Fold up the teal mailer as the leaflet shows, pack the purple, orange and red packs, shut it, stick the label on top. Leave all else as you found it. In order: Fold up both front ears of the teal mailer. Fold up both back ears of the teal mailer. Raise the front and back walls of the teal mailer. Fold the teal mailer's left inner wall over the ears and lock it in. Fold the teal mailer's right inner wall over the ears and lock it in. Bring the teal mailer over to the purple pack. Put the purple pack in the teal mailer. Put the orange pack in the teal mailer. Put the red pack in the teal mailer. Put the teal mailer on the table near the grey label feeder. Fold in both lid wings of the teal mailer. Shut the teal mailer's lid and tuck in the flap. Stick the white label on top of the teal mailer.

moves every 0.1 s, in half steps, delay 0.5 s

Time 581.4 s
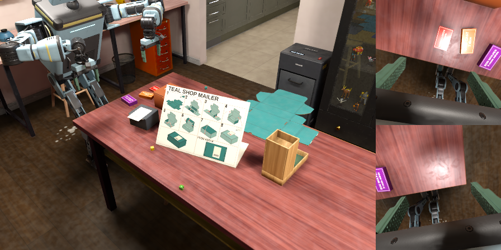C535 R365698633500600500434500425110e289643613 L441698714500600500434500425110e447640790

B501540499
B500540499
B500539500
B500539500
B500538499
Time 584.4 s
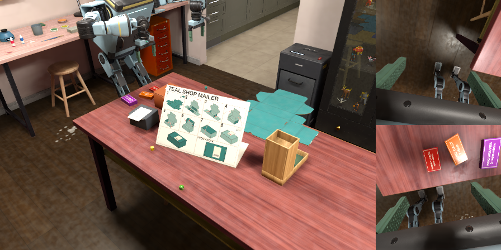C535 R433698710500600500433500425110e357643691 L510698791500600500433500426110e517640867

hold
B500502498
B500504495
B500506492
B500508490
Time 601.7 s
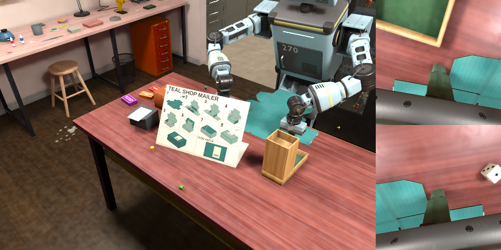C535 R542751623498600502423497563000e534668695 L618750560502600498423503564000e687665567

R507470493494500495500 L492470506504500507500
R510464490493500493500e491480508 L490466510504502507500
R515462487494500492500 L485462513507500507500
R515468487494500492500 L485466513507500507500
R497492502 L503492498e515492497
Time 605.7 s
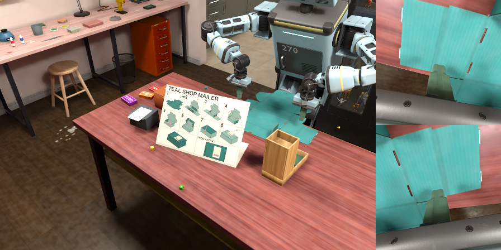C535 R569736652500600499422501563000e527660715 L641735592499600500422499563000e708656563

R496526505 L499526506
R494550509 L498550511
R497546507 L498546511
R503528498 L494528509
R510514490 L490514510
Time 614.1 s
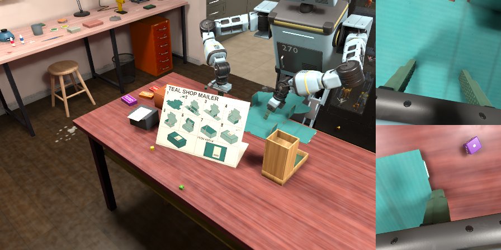C535 R542749660498600501422498563000e526662729 L605749623477595520563500577078e673663571

R547472459490500490500e499492477
R541482465493500490500e500498478
R496510501e500506514
R446534532498496497500
R434530506498474501500
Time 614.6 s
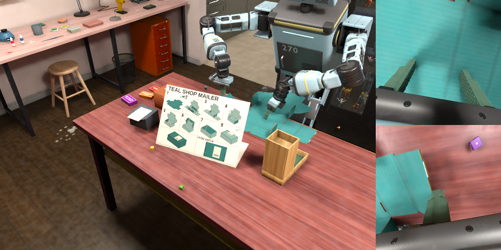C535 R546737657505600496423506563000e526657730 L605749623477595519563500577078e673663571

R445510455499452506500
R454496432500442507500
R456494431499440506500
R458498432499438506500e508496429
R467500426498438508510
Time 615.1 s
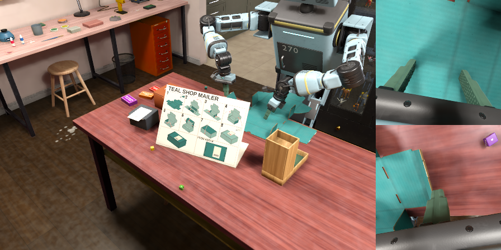C535 R548735655511599492422513561000e526657732 L605749623476595520563500577078e673663571

R480502417498438508508
R494506410500440507511
R503508401500440507500
R511510398500438507506
R520516402498438508500e554512398
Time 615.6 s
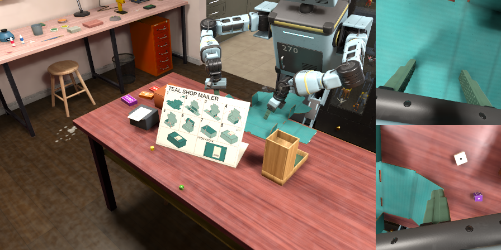C535 R535736640510599496402510514000e526658716 L605749623476595520563500577078e673663571

R530520409498440508500
R546522425499446506500
R556526443499452506500
R535518469498472504500
R512508489
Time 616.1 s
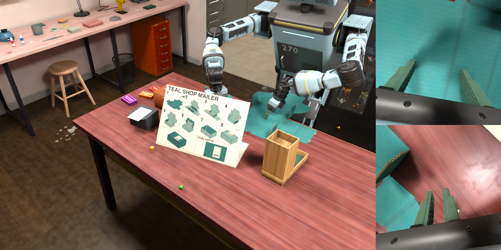C535 R534737615505600500409505458016e535661690 L605749623476595520563500577078e673663571

hold
R498502501500500500500
R500504500
R509512503500498500500
R517522508
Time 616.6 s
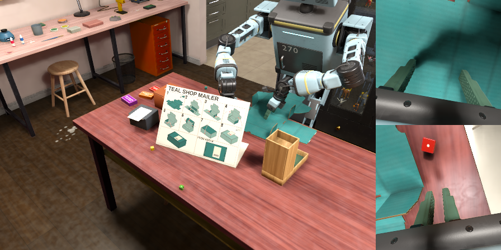C535 R546742597500600500437500423016e548666672 L605749623476595520563500577078e673663571

R516518509500498500500
R510504508500500500510
R506480508502500499500
R509464513505500497519e488472508
R517452525507500496500
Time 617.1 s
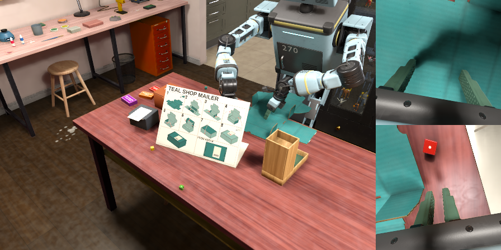C535 R547743597500600500438500422016e548666672 L605749623476595520563500577078e673663571

R530452537508500494516
R537462547507500493500
R544480557509500492500
R549500566508500494500e475490534
R552512562508500494505e480496531
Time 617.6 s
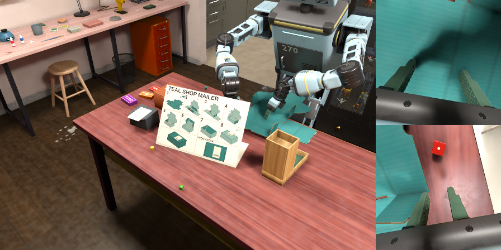C535 R549740599500600500438500422039e545663674 L605749623477595520563500577078e673663571

R535492512504500492500e500496500
R518464452499500491503e520490469
R532470405495500486500e547502434
R559500387497502481500e573524415
R571534391495502482500e587542414
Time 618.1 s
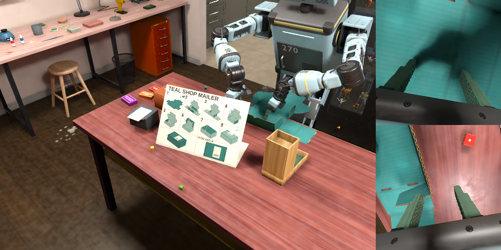C535 R559731612504600505438507422055e538657683 L605749623477595520563500577078e673663571

R570558407493502483500e590552427
R555582439493502486500
R540590470495502489500
R526554499497502495500
R521508517496502501494
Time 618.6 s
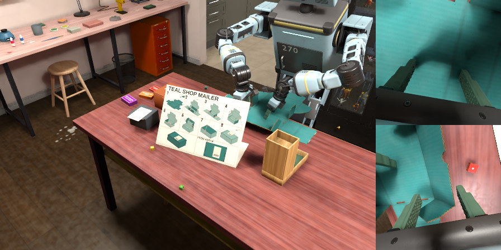C535 R570728599516599505439514422062e547659671 L605749623477595520563500577078e673663571

R518472526493500504500
R523460530492500506484
R525462534490500510500e454460531
R529476536486500512482e460462530
R520500525483500511500
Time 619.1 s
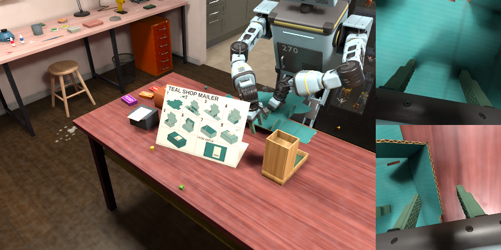C535 R584745586527596501439518423062e563672660 L605749623476595520563500577078e673663571

R512522514487498509474 L501516502500498500505
R501524502492498506500 L511490512495498496500
R496512493495500503500 L528466524489498488520
L562464528480498475500e470454509
L597482519472498466503e465452512
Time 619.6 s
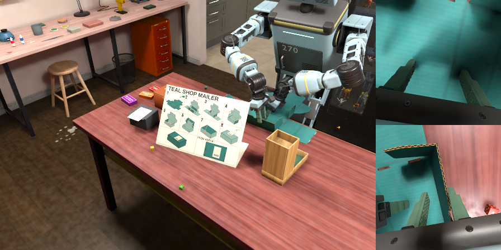C535 R591736594519598491438505422026e550664669 L605749623476595520563500577078e673663571

L595496494476498472500
L582498471487498485500
L568500458496498493500
L558500458
L534500472
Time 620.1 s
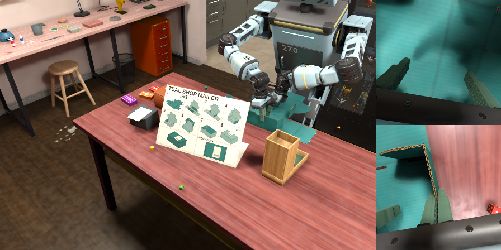C535 R592739595514598484438496422002e549664671 L613744628486598512563499578098e669658572

hold
L500502500
hold
hold
hold
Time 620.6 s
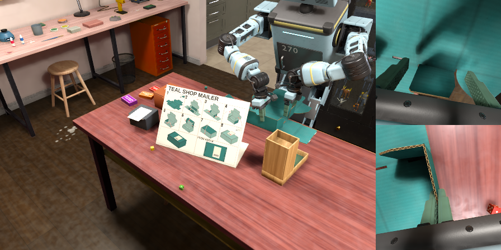C535 R592739595514598484438496422002e549664671 L634743621499600500562500579100e677653568

L499502498
hold
L499502498
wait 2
R498506497 L494506495
R499508498 L488510489500502500500
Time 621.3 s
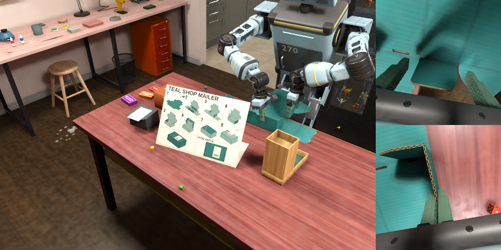C535 R592739595514598484438496422002e549664671 L635743620500600500562500579100e679652568

L488508486
L489500488500500500497
L488480486500500500500
L489460483500500500496e506462498
R500508500 L481452472e509458499
L473452463498500501495
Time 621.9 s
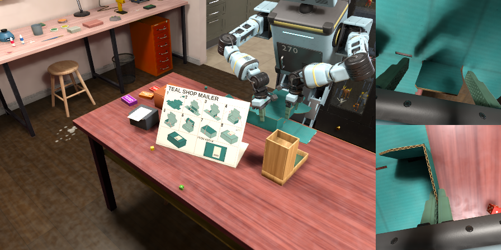C535 R592739595514598484438496422002e549664671 L633744618500600500563500578100e679653568

L464460454
L461470447497500502495
L460484445497500502500
L461498447
L464510450
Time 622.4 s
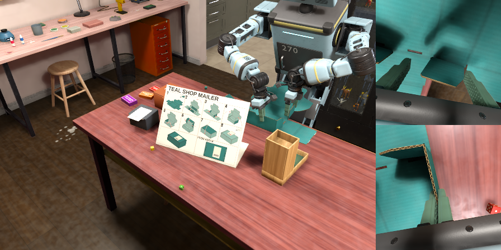C535 R591739595514598483437496423002e549664671 L631736614501600501563499578090e680647568

L468520456497500502481e489506502
L481524472
L490520485
L498516494
hold
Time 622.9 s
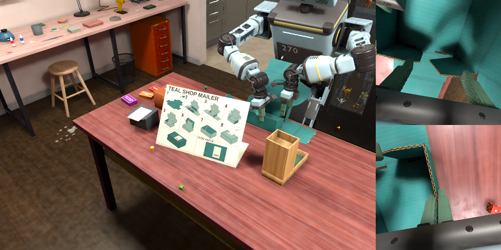C535 R591739595514598483437496423002e548664671 L621730602501600502563498578085e682643567

hold
R526508485 L521514478
R543508471499496503518 L539514464
R540508473 L534516468
hold
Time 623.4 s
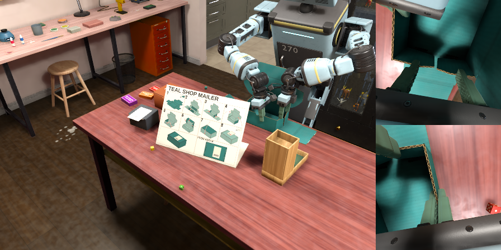C535 R591739595514598483437496423002e549664671 L617732598501600501563499578065e680644568

L502514492
R494492499
R492452503e486466507
R485416513498496501495e471444517
R456428542498476504500e450452544
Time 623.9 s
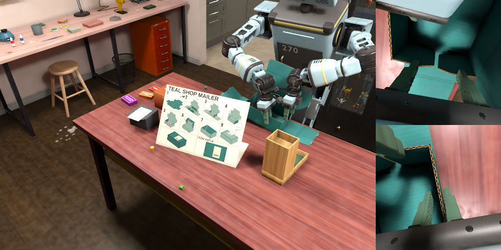C535 R598740591514598484438496421020e553665666 L623732593500600502563499578067e686644566

R431464573497452507494e435474571
R418488589498440508500e431486588
R413500596498436511500e436490594
R415504596498434511500e444492596
R414504594498434511491e453492597
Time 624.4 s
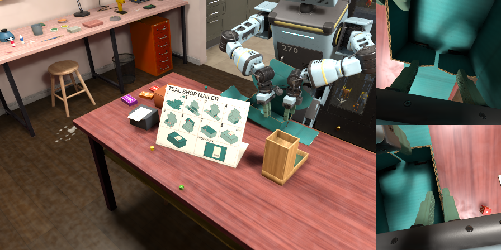C535 R595728594513598483441493419015e550659668 L623732593500600501563499578067e686644566

R419504594500434510500e461494599
R420508596500434510500e469496601
R429512594498434511500e477496598
R436514594498434511500e483496599
R439518595498432511500e490502596 L503514498
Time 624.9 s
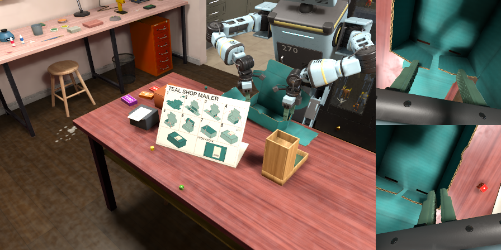C535 R572725619513598487495488401002e533654692 L622732593499600501562500578066e686644566

R444526589497436509500e497506592
R459558564497454507500e500516558
R478582535501474504500
R490558514
R498520501
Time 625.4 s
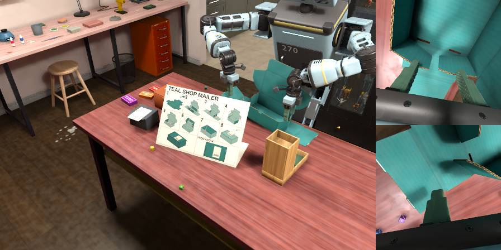C535 R553727645510599492555488417000e526653719 L622732593500600501563499578066e686644566

R499502498500500500500
hold
hold
R502500511500504500500 L496514501497506499500
R507500524500508500500 L486514505497512499500
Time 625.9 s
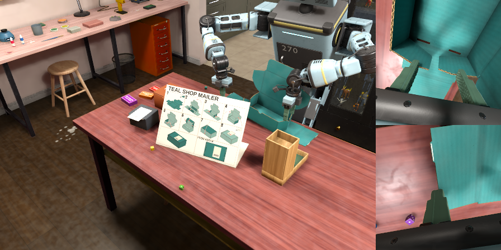C535 R545741657508599493578489438000e526657732 L622732593500600501563499578066e686644566

R509500530500510500500 L480514506498516501500
R507500529500510500500 L479516505500516500500
R506500527500510500500 L484518501
R505500525502508499500
R502500513502504499500
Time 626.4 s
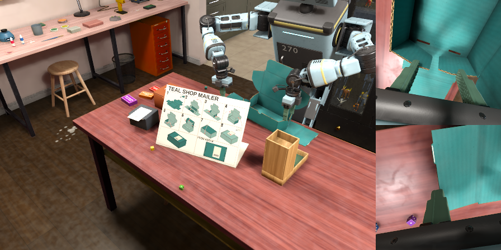C535 R546741659508599493576489436000e526657733 L621732594500600501564499577066e686644566

R499502503500502500500
hold
hold
hold
hold
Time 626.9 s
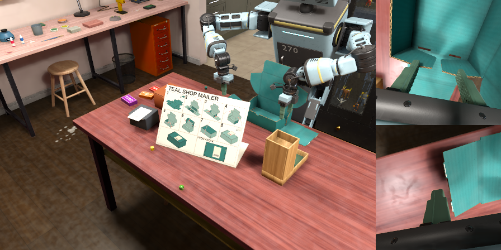C535 R548740667507599493571489430000e527657741 L618731595499600499570502572066e682644567

hold
R498502497
hold
R498502497
hold
R498502497
R505494479 L498522497503502498496
R519478446
R533478420503500501500e493492411
R542492406504500502500e497496389
R547504403e506506385
R551510400501500502500e516512385
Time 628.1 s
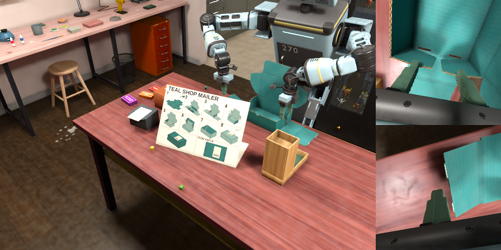C535 R548740667507599492571489430000e527657742 L618731595499600499570502571066e682644567

R551508412501500502500e521510396
R554506434
R557502452
R555500463500500500500
R549502462
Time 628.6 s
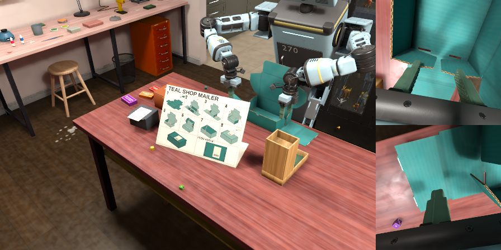C535 R557737647506600494571492430000e526657718 L618731595499600499570502571061e682644567

R539502454
R526502449
R513502448
R505502461e517498472
R499502481e508494487
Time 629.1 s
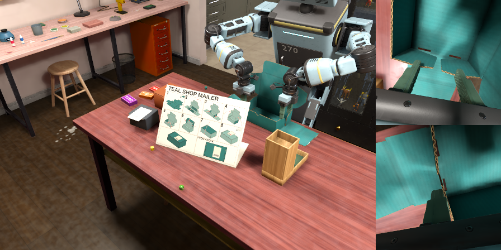C535 R573738630505600495571493430000e531660697 L618731595499600499570502571061e682644567

R488502515
R476502557
R454502582
R429500587
R420500588499500498500e460484612
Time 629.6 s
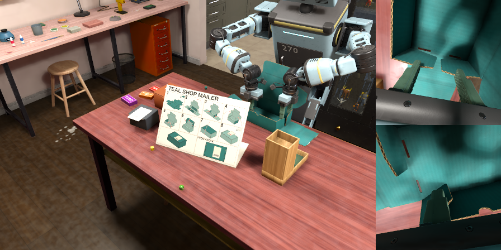C535 R580738619505600495571493430000e537661685 L618731595499600499570502571061e682644567

R424498595e469482618
R430496600499500498500e479488626
R433496601e490488628
R442508593501500497500e500494614
R450524575501500497500
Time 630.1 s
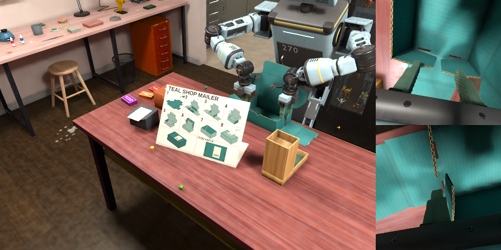C535 R570738634505600495571493430000e530660701 L618731595499600499571502571061e682644567

R464530551
R483516521500500500500
hold
hold
hold
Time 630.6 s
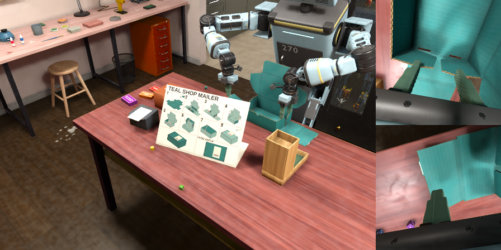C535 R552737660507600493571490430000e526656734 L618731595499600499570502571061e682644567

R503528493489500488500
R508550487477500477500
R516538482464498461500
R525508473454498454500
R526482470453500452500
